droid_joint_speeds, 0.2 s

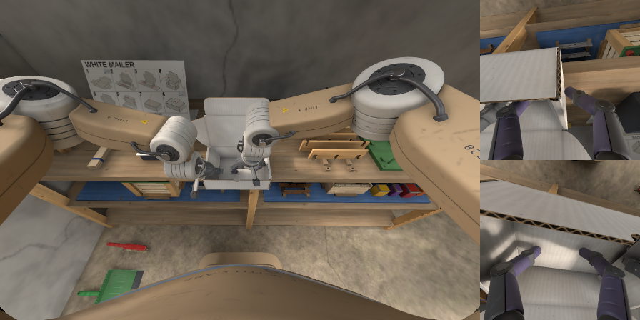R joints 96 -7 -117 81 -59 -10 78, 447 -25 19, 32 7 -94, -19 98 1, 62, tips 0 -39 146, 0 39 147. L joints 91 12 -109 109 -73 -37 91, 433 120 33, 50 -4 -86, 7 100 0, 35, tips 0 15 144, 0 -36 146. Torso joints 470. Base. Head 0 52. Camera 98 0 532, 61 0 -79, 0 -100 0

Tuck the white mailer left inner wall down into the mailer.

[0.01, 0.00, 0.01, 0.01, -0.01, 0.00, 0.01, 0.41, 0.000, 0.000, 0.000, 0.000, 0.000, 0.000, 0.15, -0.02, -0.18, 0.07, 0.14, 0.07, 0.08, 0.87, 0.000, 0.000, 0.000, 0.000, -0.005, 0.000, -0.004, 0.000, 0.000, 0.00, 0.00, 0.00]
